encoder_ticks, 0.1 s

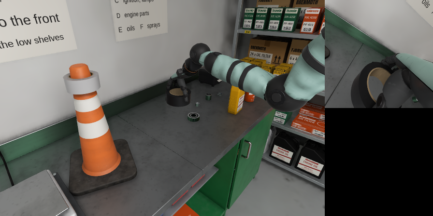R joints -22 21 82 1 -66 -1, 561 241 259, 1 0 -100, 93 37 1, 96, tips 14 -13 122, 27 113 121, 5 112 124, -16 106 121, -39 99 104. Torso joints 596. Base. Camera -230 461 645, 86 -16 -48, -20 -98 -3
1796,2291,2986,2060,1292,2039,96,14,-13,122,27,113,121,5,112,124,-16,106,121,-39,99,104,596,0,0,2048

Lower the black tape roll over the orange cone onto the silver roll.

1757,2331,2991,2061,1252,2040,95,12,5,124,25,87,128,5,93,126,-15,99,123,-39,99,104,596,0,0,2048
